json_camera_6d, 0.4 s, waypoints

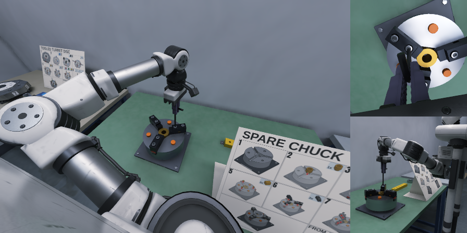R 4 -26 531, 0 72 69, -49 60 -63, 8. Base. Camera 614, 0 -72 -70
{"arm": {"position": [0.004, -0.026, 0.531], "rotation": [0.871, 0.341, -0.354, -0.491, 0.605, -0.627], "gripper": 0.008}, "base": [0.000, 0.000, 0.000]}

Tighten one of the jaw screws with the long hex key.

{"arm": {"position": [0.004, -0.024, 0.535], "rotation": [0.995, 0.065, -0.072, -0.097, 0.693, -0.715], "gripper": 0.000}, "base": [0.000, 0.000, 0.000]}
